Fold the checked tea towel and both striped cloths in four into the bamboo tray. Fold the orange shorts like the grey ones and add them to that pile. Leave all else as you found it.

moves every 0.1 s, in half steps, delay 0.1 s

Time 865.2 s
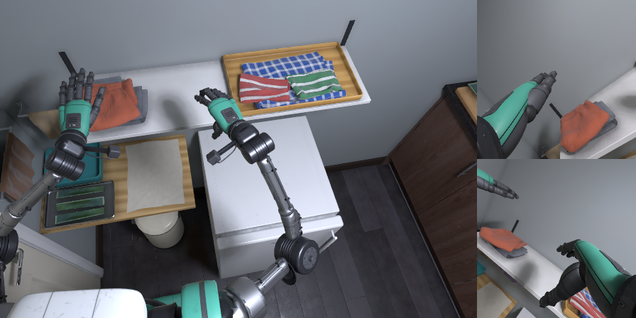C562 R486689384460581544463442573096t515488623i521606624m504606625r487607622l472604602e548725299 L409686383494576564507565424029t555396574i527357597m504347602r483355598l460377585e352714299

R505498493 L501496479504500500500
L502498490
hold
hold
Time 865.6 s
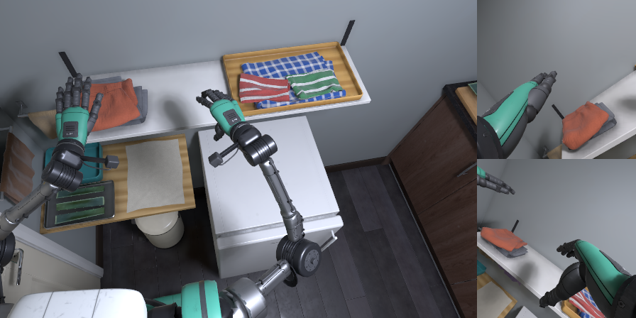C562 R487688383461581544463442573096t515488623i521606624m504606625r487607622l472604602e549725298 L409685379494574567507567426029t555396574i527357597m504347602r483355598l460377585e350715298

hold
hold
R501498497
hold
hold
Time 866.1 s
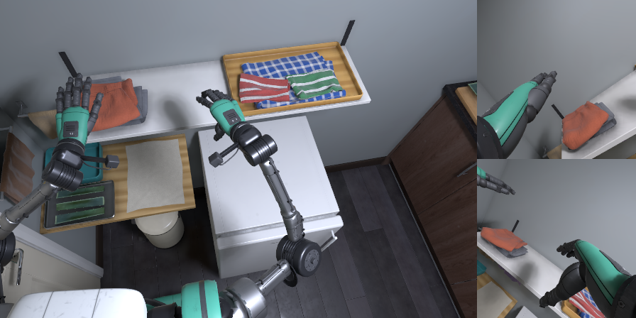C562 R487688383460581544463442573096t515488623i521606624m504606625r487607622l472604602e549725298 L409685379494574567507567426029t555396574i527357597m504347602r483355598l460377585e351715298

hold
hold
hold
hold
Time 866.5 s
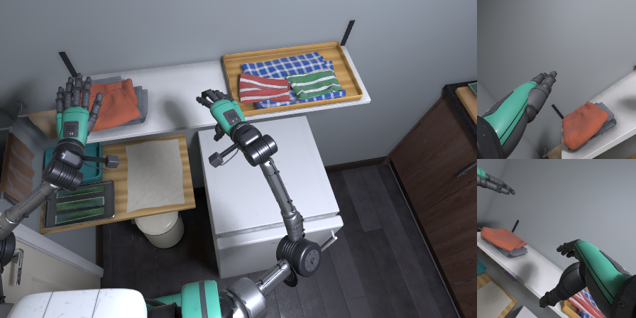C562 R487688383461581544463442573096t515488623i521606624m504606625r487607622l472604602e549725298 L409685379494574567507567426029t555396574i527357597m504347602r483355598l460377585e351715298

hold
hold
hold
hold
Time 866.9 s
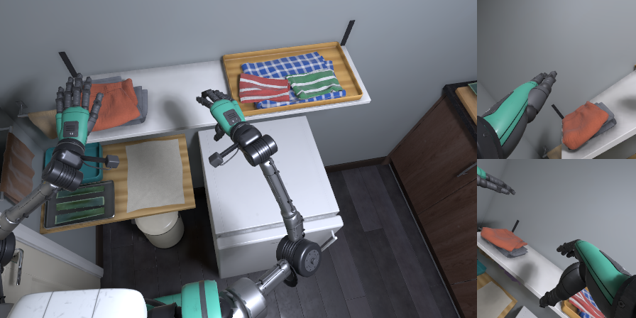C562 R487688383461581544463442573096t515488623i521606624m504606625r487607622l472604602e549725298 L409685379494574567507567426029t555396574i527357597m504347602r483355598l460377585e351715298

done
